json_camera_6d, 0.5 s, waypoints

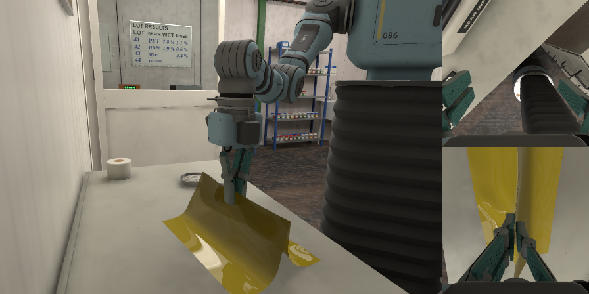R 22 85 492, -2 98 21, -84 9 -53, 2. L 477 35 222, -2 98 22, -92 -10 38, 120. Camera 275, 2 -98 -22
{"right": {"position": [0.022, 0.085, 0.492], "rotation": [0.536, 0.192, -0.822, -0.844, 0.094, -0.528], "gripper": 0.002}, "left": {"position": [0.477, 0.035, 0.222], "rotation": [-0.390, 0.197, -0.899, -0.921, -0.101, 0.377], "gripper": 0.120}}

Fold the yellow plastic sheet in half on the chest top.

{"right": {"position": [0.022, 0.051, 0.484], "rotation": [0.531, 0.196, -0.825, -0.847, 0.100, -0.521], "gripper": 0.000}, "left": {"position": [0.476, 0.036, 0.222], "rotation": [-0.390, 0.197, -0.900, -0.921, -0.101, 0.377], "gripper": 0.120}}
